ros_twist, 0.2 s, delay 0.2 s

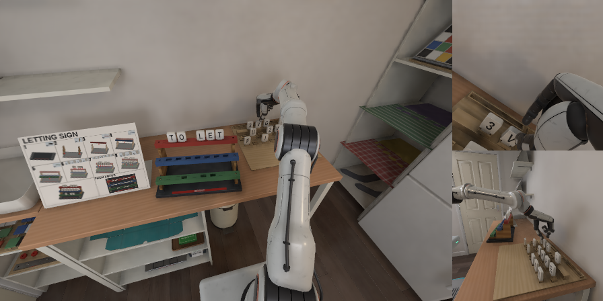R 883 -282 120, 17 1 -98, 98 0 17, 6, tips 22 47 176, 22 86 178, 9 61 105, -14 57 93, -30 56 85. Base. Camera 24 135 677, 73 -18 -66, -23 -97 0

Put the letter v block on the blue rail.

twist: {linear: {x: 0.001, y: 0.005, z: 0.000}, angular: {x: 0.00, y: 0.00, z: 0.00}}
gripper: {position: 0.006}
thumb: {thumb_x: 0.000, thumb_y: 0.000, thumb_z: 0.000}
index: {index_x: 0.000, index_y: 0.000, index_z: 0.000}
middle: {middle_x: 0.000, middle_y: 0.000, middle_z: 0.000}
ring: {ring_x: 0.000, ring_y: 0.000, ring_z: 0.000}
little: {little_x: 0.000, little_y: 0.000, little_z: 0.000}
cmd_vel: {linear: {x: 0.000, y: 0.000}, angular: {z: 0.00}}
